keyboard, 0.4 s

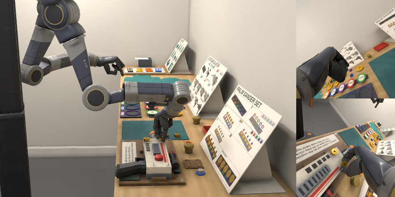R 61 549 1389, 0 100 0, -42 0 91, 17, tips 17 30 124, 24 62 125, 6 63 125, -10 42 56, -22 41 51. L -128 394 1842, 64 76 4, -76 64 -4, 0, tips 21 -44 80, 17 -48 124, 6 -44 74, -10 -40 66, -22 -39 59. Base. Camera 614, 0 27 96, 100 -1 0

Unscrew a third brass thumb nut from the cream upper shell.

R> r1 w1 e38 z9 thumb 0 -6 1 index -1 5 0 middle 0 5 0
